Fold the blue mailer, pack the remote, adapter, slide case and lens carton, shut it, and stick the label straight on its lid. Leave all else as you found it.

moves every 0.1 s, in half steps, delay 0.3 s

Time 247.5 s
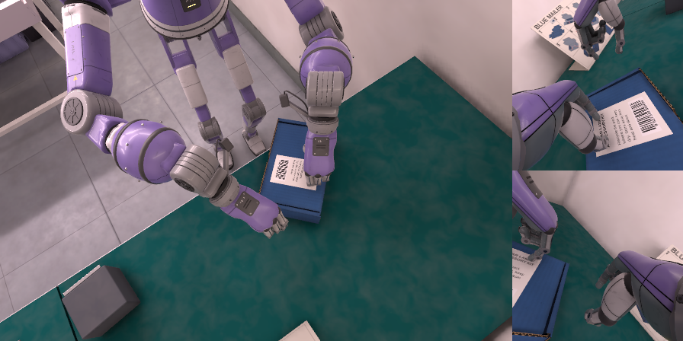C567 R488675291515599491585483449026t515518624i515575626m507544574r490540566e396640343 L513685322500600501507499600018t515477624i515432625m506456574r490460566e525665414

hold
L497510504
L491496505i499496501
L480484509
L460480511i500499500
L442484514i500502499
L436492517
L440498515
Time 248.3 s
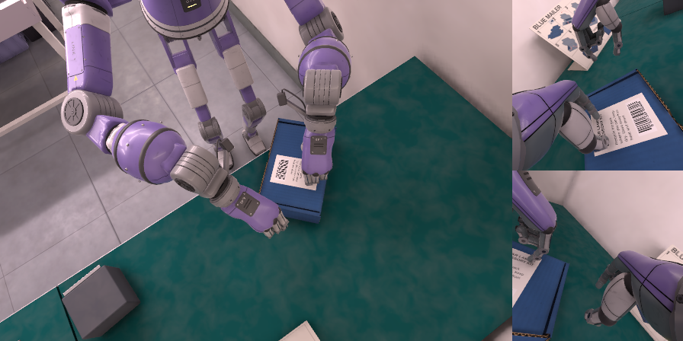C567 R488675291514599491585483449026t515518624i515575626m507544574r490540566e396640343 L511683323500600502507498600020t515477624i515428626m506456574r490460566e524665413

L456510511
L474520507
L489524504
L497522502
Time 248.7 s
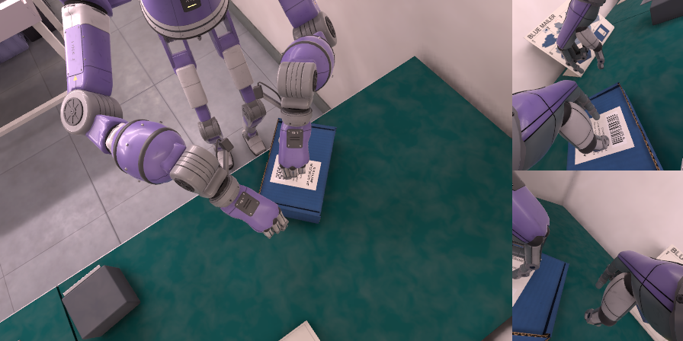C567 R488675291515599491585483449026t515518624i515575626m507544574r490540566e396640343 L498681327500600502507498600019t515477624i515430625m506456574r490460566e520667412

L500514500
hold
Li500499501
hold
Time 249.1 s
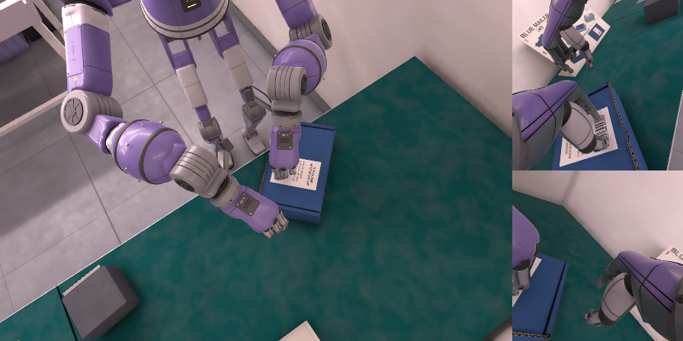C567 R488675291515599491585483449026t515518624i515575626m507544574r490540566e396640343 L495685328500600502507498600018t515477624i515431625m506456574r490460566e518669414

hold
Li500498501
hold
hold
Li500497500
hold
hold
Li500497501
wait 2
L501488502i500496501
L497470506502500499500
L487464526498504492500i499500500
